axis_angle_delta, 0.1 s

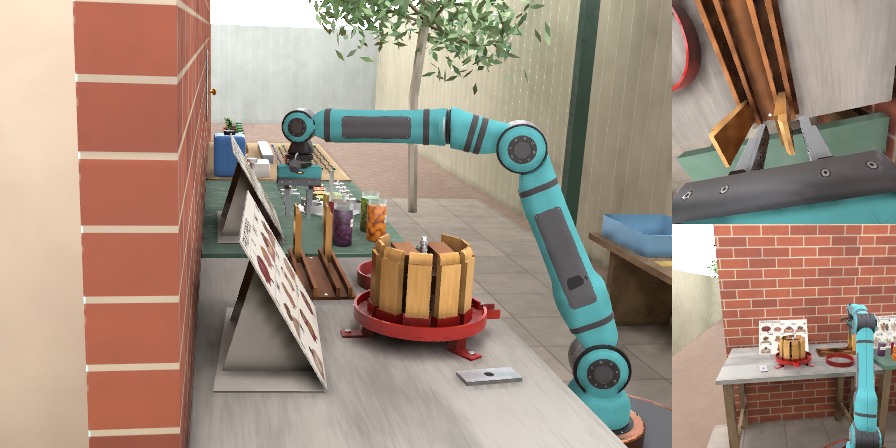R 801 -290 140, 0 0 -100, 100 -8 0, 42. Camera 1168 1720 594, -22 -95 -23, -98 22 4

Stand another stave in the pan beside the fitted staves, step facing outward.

position: 0.0 0.0 -0.7; rotation: -0.66 0.75 0.00 0.5; gripper: 0.2
